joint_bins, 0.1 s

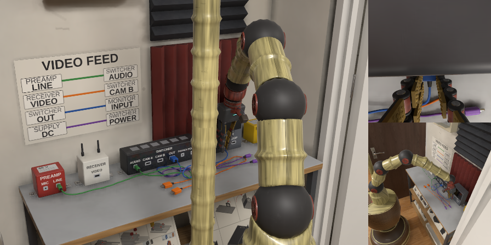R joints 9 25 28 72 9 44 -35, 748 -79 827, 21 8 -97, 34 -94 0, 19. Torso joints 64. Camera -718 362 1498, 92 -18 -36, -19 -98 0

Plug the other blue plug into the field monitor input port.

128 128 128 128 128 128 128 65 128
